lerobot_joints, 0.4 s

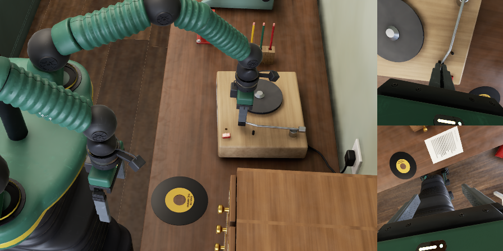R joints -18 -5 2 138 0 47 20, 305 -109 339, 0 0 -100, 0 -100 0, 110. L joints 18 63 -3 74 4 43 -17, 561 377 122, 0 0 -100, 9 -100 0, 4. Torso joints 755. Camera 613 -745 1417, -13 63 -77, 98 20 0
{"right_j1.pos": -18.0, "right_j2.pos": -4.7, "right_j3.pos": 1.7, "right_j4.pos": 138.1, "right_j5.pos": 0.1, "right_j6.pos": 46.6, "right_j7.pos": 19.6, "right_grip.pos": 100, "left_j1.pos": 17.7, "left_j2.pos": 62.7, "left_j3.pos": -3.1, "left_j4.pos": 74.1, "left_j5.pos": 3.7, "left_j6.pos": 43.1, "left_j7.pos": -16.7, "left_grip.pos": 3, "t1.pos": 755.3}

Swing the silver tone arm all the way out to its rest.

{"right_j1.pos": -17.9, "right_j2.pos": -4.8, "right_j3.pos": 1.7, "right_j4.pos": 138.2, "right_j5.pos": 0.1, "right_j6.pos": 46.6, "right_j7.pos": 19.5, "right_grip.pos": 100, "left_j1.pos": 14.9, "left_j2.pos": 61.8, "left_j3.pos": -4.4, "left_j4.pos": 76.1, "left_j5.pos": 5.7, "left_j6.pos": 42.2, "left_j7.pos": -9.4, "left_grip.pos": 0, "t1.pos": 755.4}
